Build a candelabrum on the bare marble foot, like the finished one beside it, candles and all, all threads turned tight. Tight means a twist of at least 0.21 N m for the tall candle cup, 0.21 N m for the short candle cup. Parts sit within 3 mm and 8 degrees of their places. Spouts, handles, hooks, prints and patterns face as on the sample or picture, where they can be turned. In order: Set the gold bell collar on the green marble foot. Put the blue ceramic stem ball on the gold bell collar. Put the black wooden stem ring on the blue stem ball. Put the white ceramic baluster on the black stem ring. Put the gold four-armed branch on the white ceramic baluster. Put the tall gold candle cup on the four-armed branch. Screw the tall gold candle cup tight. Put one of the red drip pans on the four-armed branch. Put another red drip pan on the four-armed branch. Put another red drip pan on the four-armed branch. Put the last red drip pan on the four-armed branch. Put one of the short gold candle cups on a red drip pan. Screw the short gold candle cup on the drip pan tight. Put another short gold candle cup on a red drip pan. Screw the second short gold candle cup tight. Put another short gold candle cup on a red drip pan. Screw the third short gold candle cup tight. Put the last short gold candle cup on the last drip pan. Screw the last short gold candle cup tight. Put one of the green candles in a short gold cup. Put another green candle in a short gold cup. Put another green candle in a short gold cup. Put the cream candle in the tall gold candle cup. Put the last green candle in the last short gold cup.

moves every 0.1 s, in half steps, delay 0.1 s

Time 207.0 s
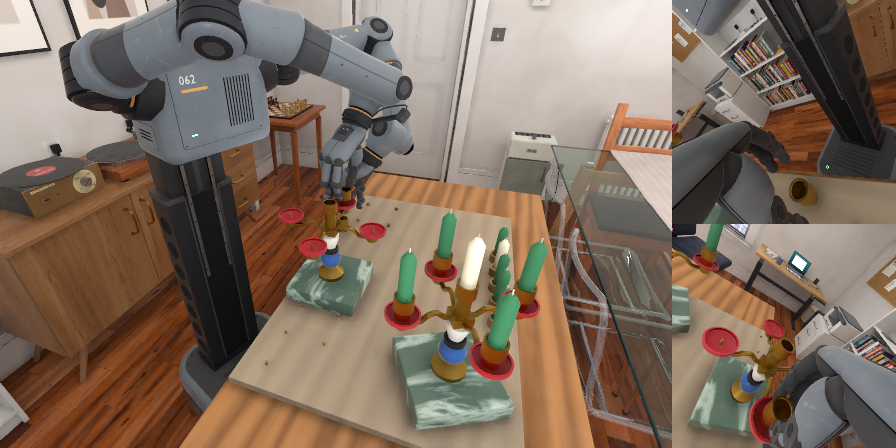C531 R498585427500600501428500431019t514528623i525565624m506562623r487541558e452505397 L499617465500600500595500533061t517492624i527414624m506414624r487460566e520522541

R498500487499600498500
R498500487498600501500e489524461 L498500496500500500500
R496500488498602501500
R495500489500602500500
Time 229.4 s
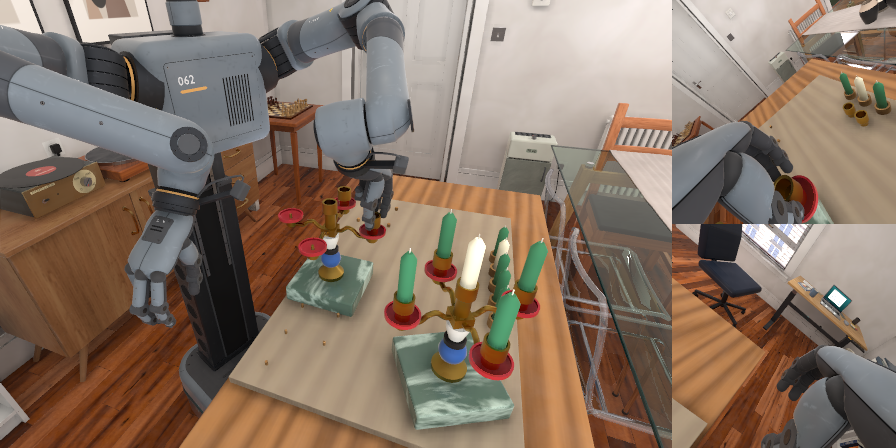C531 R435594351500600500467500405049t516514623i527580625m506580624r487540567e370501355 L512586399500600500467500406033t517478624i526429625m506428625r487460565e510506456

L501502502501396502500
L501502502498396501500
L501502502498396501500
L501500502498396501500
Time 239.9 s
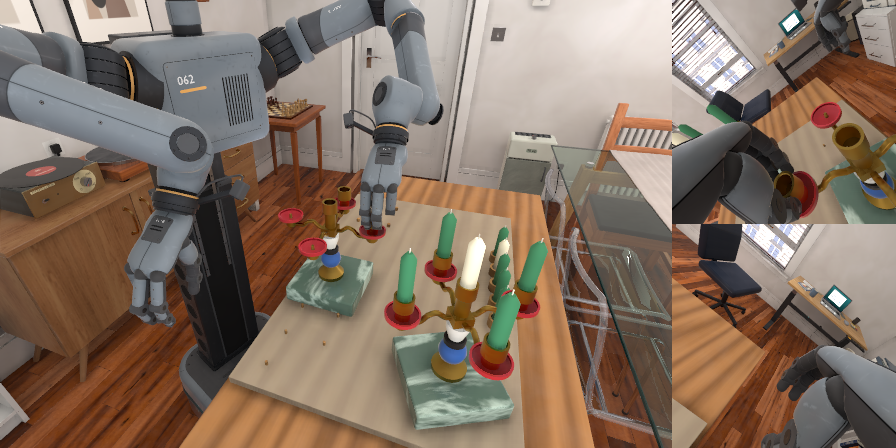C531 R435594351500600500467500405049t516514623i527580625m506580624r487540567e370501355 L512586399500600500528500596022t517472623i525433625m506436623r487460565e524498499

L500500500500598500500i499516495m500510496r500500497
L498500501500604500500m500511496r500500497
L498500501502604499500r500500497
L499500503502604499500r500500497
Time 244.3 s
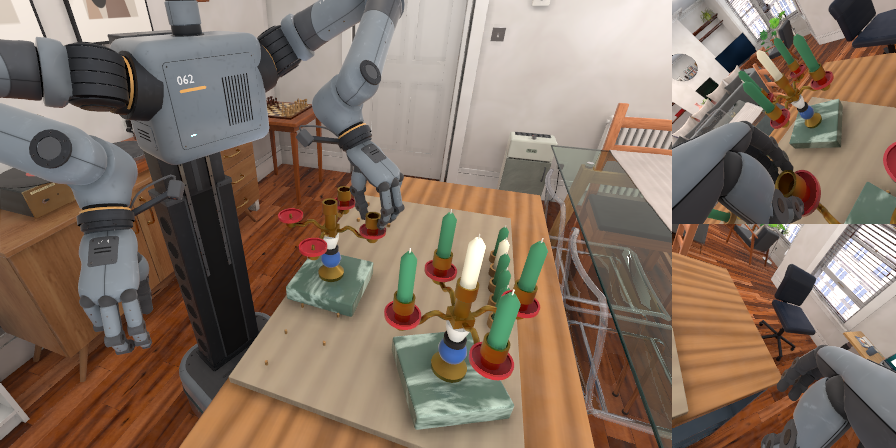C531 R425593339500600500529500404049t516514623i527580625m506580624r487540567e337510370 L512586400502600501426501567025t519474623i526430625m506437623r486457556e519491487

R497500495 L532482531499496503500t499515500i501488500m500483501r500501505
R501500502500498500500 L550492537499482503500t499517501i501485500m500481502r500501505
L568508537500468500500t499511500i501490500r500501505
R500500500 L583528530500454500500i500496500m500493501r500501505
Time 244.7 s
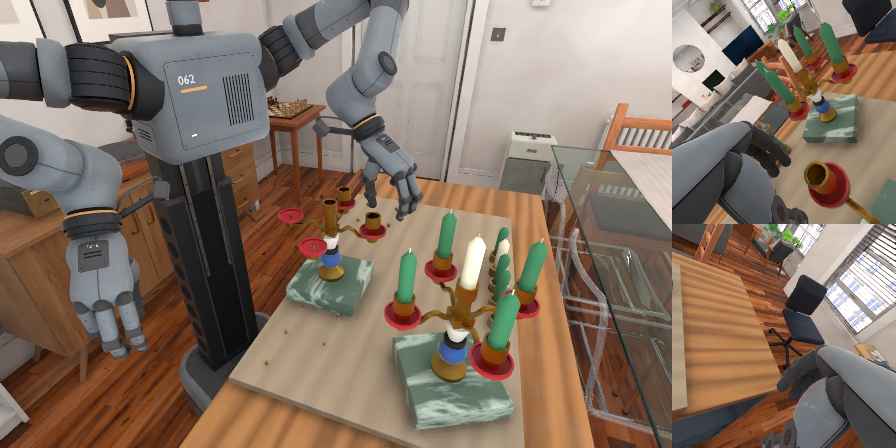C531 R424593338500600500536500407049t516514623i527580625m506580624r487540567e333512375 L521584406501600500420500560055t517489624i527416625m506419624r487458561e521491495

L587544521499444503500r500501505e508522476
R498502496 L587550516499442503500
L588550518501442502500
L590550522500440500500
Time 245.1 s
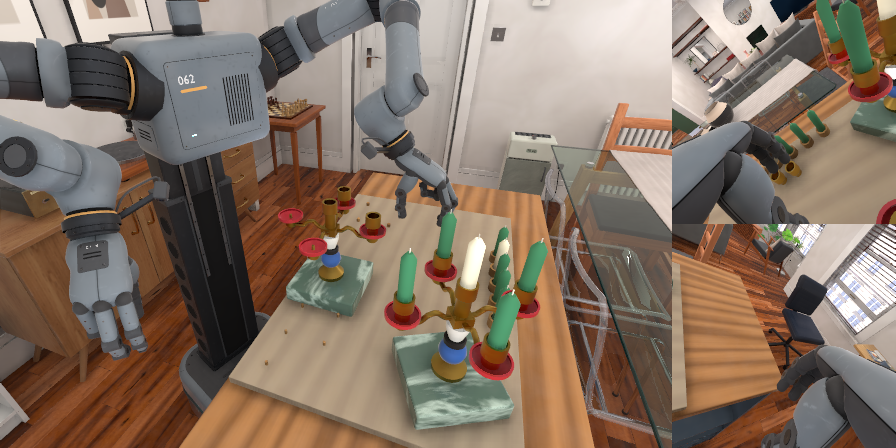C531 R424594338500600500536500407049t516514623i527580625m506580624r487540567e333512375 L540594411499600501403499523061t517492623i527415625m506415625r487459566e523495492

L590550522500440500500
L590548522500442500500
L587548521499442498500
L582550519499446498500
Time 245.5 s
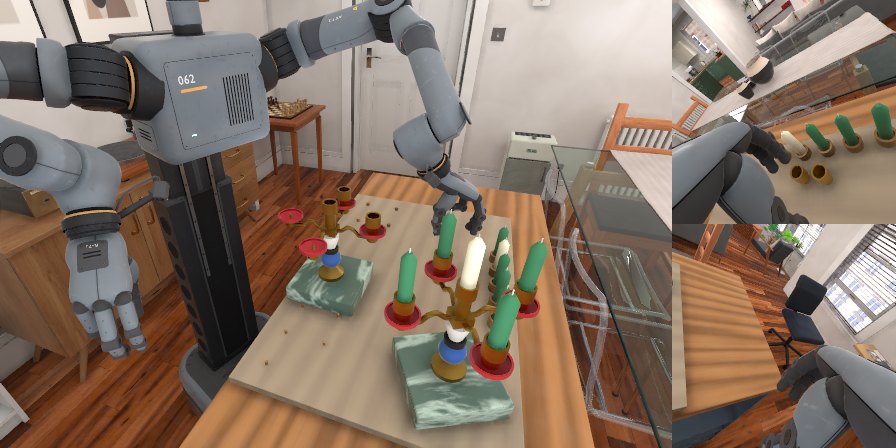C531 R424593338500600500536500407049t516514623i527580625m506580624r487540567e333512375 L559605416498600500403498478061t517492623i527415625m506415625r487459566e525505485

L572550517498454501500
R501498502 L547546512498470501500
L523538506499484498500
L508522503
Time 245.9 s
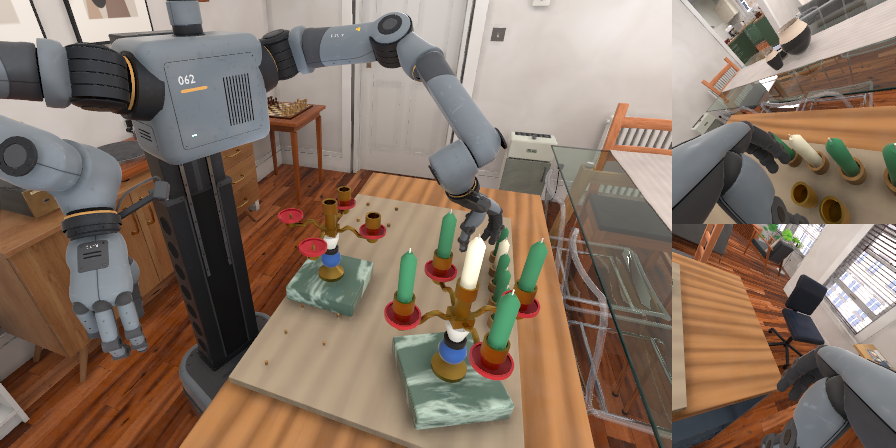C531 R424593338500600500536500407049t516514623i527580625m506580624r487540567e333512375 L572615419498600499413498450061t517492623i527415625m506415625r487459566e526518478

L500506500
hold
hold
hold
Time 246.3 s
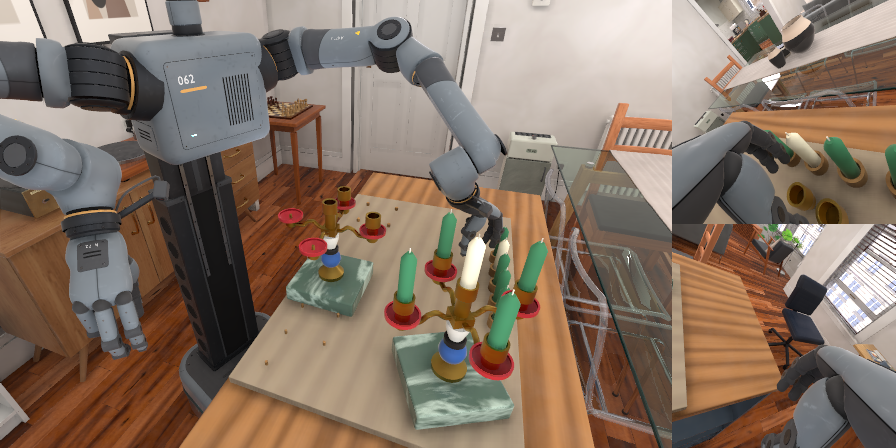C531 R424593338500600500536500407049t516514623i527580625m506580624r487540567e333512375 L573617419499600499414499449061t517492623i527415625m506415625r487459566e526520477

hold
R501500502
hold
R501500502
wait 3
L503520505t500493501i500504500m500506500
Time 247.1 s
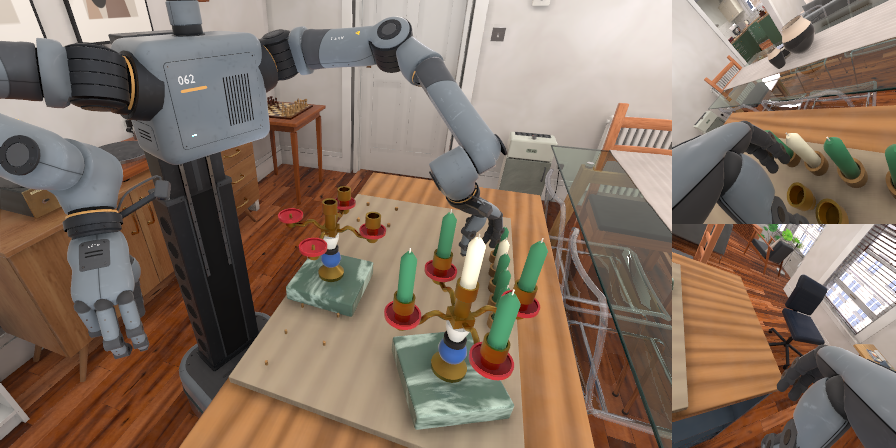C531 R424593338500600500536500407049t516514623i527580625m506580624r487540567e333512374 L573617419499600499414499449061t517492623i527415625m506415625r487459566e526520477

L503538510502500499500t500488501i499510500m500512500
L502544508t500488500i499511500m500512500
L502540504499500498500t500490500i499511500m500513500
L502528504t500490499i499513499m500512499
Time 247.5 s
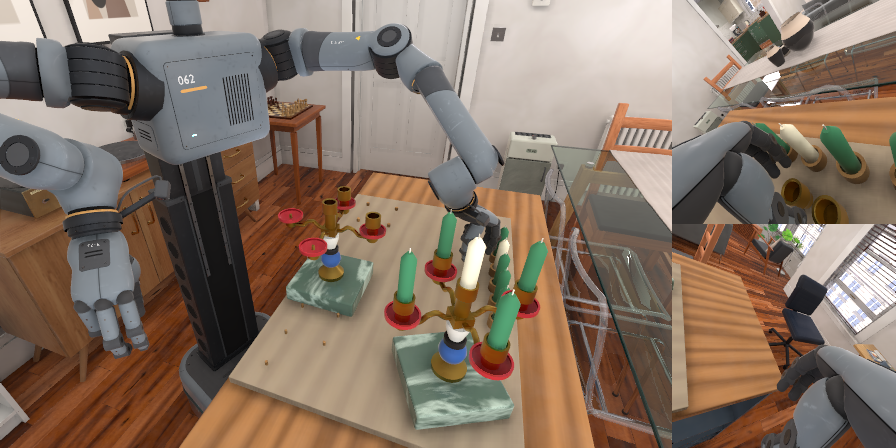C531 R424593338500600500536500407049t516514623i527580625m506580624r487540567e333512374 L573623421499600500414499449042t517482624i526423625m506425625r487459566e526524476

L498514501t500490500i499509500m500506500
R498500501 Lt500497500i499506500m500505500
Lt500498499i500501499m500502499
Lt501488496i500507498m500508497r500500498
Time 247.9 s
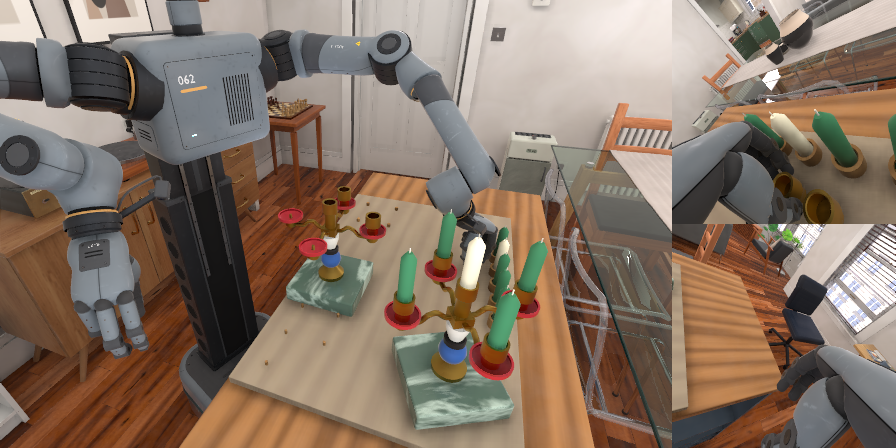C531 R424593338500600500536500407049t516514623i527580625m506580624r487540567e333512374 L573627421500600500414500449024t517474624i525433625m506434625r487459566e525526475

Lt502476492i499511496m500511495r500500497
Lt502474491i499512496m500512495
Lt502474491i499514496m500514495r500500497
Lm500514494r500500497
